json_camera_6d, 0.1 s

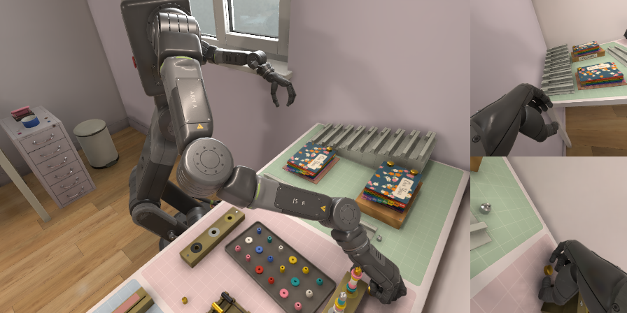R 315 318 616, -2 93 37, 88 19 -43, 19, tips 16 23 106, 17 71 107, 6 44 74, -10 40 66, -22 39 60. L 206 -228 1156, 12 96 26, -92 0 39, 31, tips 15 -24 124, 21 -70 125, 4 -69 125, -12 -70 122, -28 -72 109. Base. Camera 644, -7 -79 -60
{"right": {"position": [0.315, 0.318, 0.616], "rotation": [0.472, -0.318, 0.822, 0.882, 0.190, -0.432], "gripper": 0.019, "thumb": [0.016, 0.023, 0.106], "index": [0.017, 0.071, 0.107], "middle": [0.006, 0.044, 0.074], "ring": [-0.010, 0.040, 0.066], "little": [-0.022, 0.039, 0.060]}, "left": {"position": [0.206, -0.228, 1.156], "rotation": [-0.375, 0.285, -0.882, -0.920, 0.004, 0.392], "gripper": 0.031, "thumb": [0.015, -0.024, 0.124], "index": [0.021, -0.070, 0.125], "middle": [0.004, -0.069, 0.125], "ring": [-0.012, -0.070, 0.122], "little": [-0.028, -0.072, 0.109]}, "base": [0.000, 0.000, 0.000]}

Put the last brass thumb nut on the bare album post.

{"right": {"position": [0.315, 0.319, 0.617], "rotation": [0.472, -0.318, 0.822, 0.881, 0.190, -0.433], "gripper": 0.013, "thumb": [0.017, 0.029, 0.106], "index": [0.017, 0.065, 0.107], "middle": [0.006, 0.044, 0.073], "ring": [-0.010, 0.040, 0.066], "little": [-0.022, 0.039, 0.060]}, "left": {"position": [0.207, -0.228, 1.156], "rotation": [-0.375, 0.285, -0.882, -0.920, 0.003, 0.392], "gripper": 0.031, "thumb": [0.015, -0.024, 0.124], "index": [0.021, -0.070, 0.125], "middle": [0.004, -0.070, 0.125], "ring": [-0.012, -0.070, 0.122], "little": [-0.028, -0.072, 0.109]}, "base": [0.000, 0.000, 0.000]}
